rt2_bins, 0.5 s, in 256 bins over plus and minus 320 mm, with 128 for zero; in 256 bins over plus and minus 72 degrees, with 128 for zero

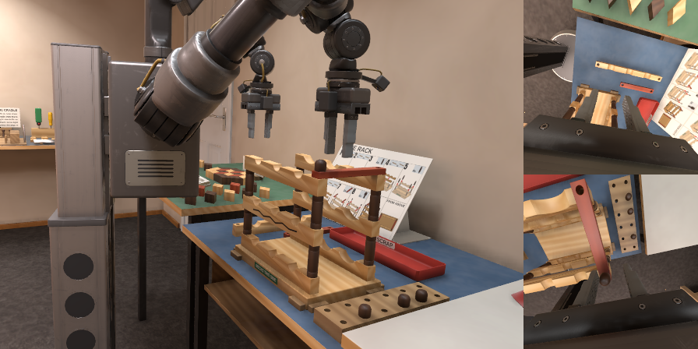R 397 -264 335, 1 0 -100, 28 -96 1, 44. L 349 211 316, 0 0 -100, 96 28 0, 44. Base. Camera 44 -1050 439, 24 95 -19, 97 -24 5

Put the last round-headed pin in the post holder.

0 119 131 116 128 128 128 246 128 128 128 128 128 128 153 128 128 128
